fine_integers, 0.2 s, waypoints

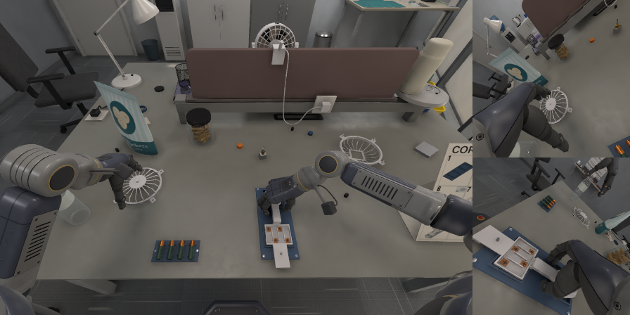R 420 -124 33, 0 0 -100, -2 100 0, 40, tips 15 19 124, 24 74 125, 6 74 125, -10 41 63, -22 40 57. L 420 285 170, 0 0 -100, -100 0 0, 96, tips 15 12 123, 21 -106 124, 4 -106 125, -13 -107 122, -28 -104 102. Base. Head 0 48. Camera 112 0 626, 67 0 -75, 0 -100 0
41995,-12450,3321,-284,31388,18,4017,1519,1905,12420,2381,7423,12542,644,7422,12524,-986,4121,6337,-2195,4003,5721,41994,28510,17004,22194,-22196,-17,9600,1504,1199,12308,2110,-10567,12423,400,-10621,12530,-1255,-10690,12154,-2815,-10438,10222,0,0,0,15,8389

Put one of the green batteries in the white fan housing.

42085,-12442,5768,-220,31445,21,4016,1529,1894,12422,2373,7376,12545,641,7468,12519,-995,4076,6347,-2183,4015,5736,41978,28503,17003,22200,-22201,-10,9600,1504,1199,12308,2111,-10567,12423,400,-10621,12530,-1254,-10690,12154,-2815,-10438,10222,4,-9,0,-7,8449
